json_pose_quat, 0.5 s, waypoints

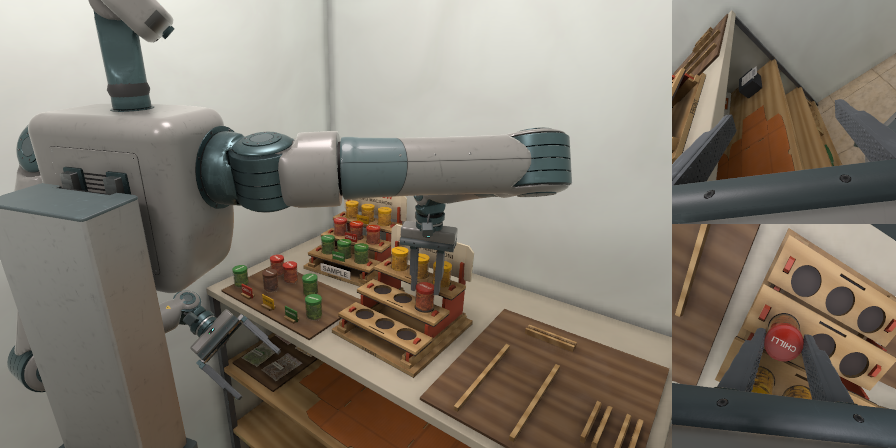R 464 -440 1040, 0 0 -100, 2 100 0, 47. L 209 -79 869, -15 -89 -44, -78 38 -50, 128. Base. Camera -537 -611 1629, 85 35 -38, 37 -93 -2
{"right": {"position": [0.464, -0.440, 1.040], "rotation": [0.000, -0.011, -1.000, -0.001], "gripper": 0.047}, "left": {"position": [0.209, -0.079, 0.869], "rotation": [0.287, 0.334, -0.780, 0.444], "gripper": 0.128}, "base": [0.000, 0.000, 0.000]}

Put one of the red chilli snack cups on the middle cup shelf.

{"right": {"position": [0.464, -0.440, 1.032], "gripper": 0.042}, "left": {"position": [0.209, -0.080, 0.869], "rotation": [0.288, 0.334, -0.780, 0.445]}}
